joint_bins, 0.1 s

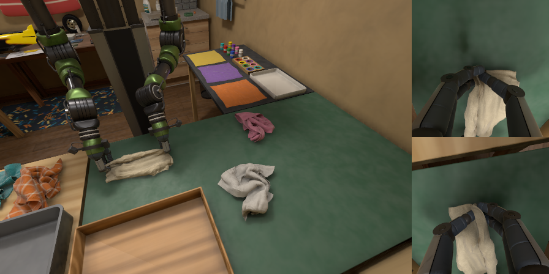R joints -13 -12 95 -15 -45 -157, 438 -157 24, 0 0 -100, -100 5 0, 0, tips 0 -10 144, 12 3 145, -12 4 146. L joints -28 -8 92 -26 -51 -138, 435 75 25, 1 0 -100, 100 7 1, 0, tips 0 6 143, 12 -1 145, -12 -7 147. Torso joints 737. Base. Camera 986 84 600, -69 21 -70, 32 95 -4

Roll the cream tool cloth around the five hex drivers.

128 128 128 128 128 128 52 128 123 129 128 134 129 128 134 129 128 128 128 128 128 128 51 128 135 129 128 124 128 128 122 129 128 128 128 128
